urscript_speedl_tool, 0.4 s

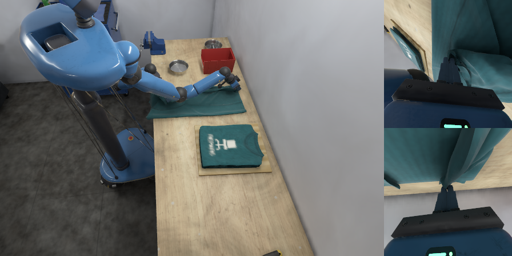R 362 1073 1127, 58 79 21, -35 0 94, 3. L -126 1052 981, 50 71 -49, -9 61 79, 2. Base. Camera 1991, 2 81 58, 100 -3 0

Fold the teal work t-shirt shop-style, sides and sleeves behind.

speedl(in_tool([-0.023, 0.003, -0.022, 0.00, 0.00, 0.00]), a=5) # right
rq_move(243) # right
speedl(in_tool([-0.008, 0.020, -0.065, -0.12, -0.09, 0.18]), a=5) # left
rq_move(255) # left
set_base([0.000, 0.000, 0.000])
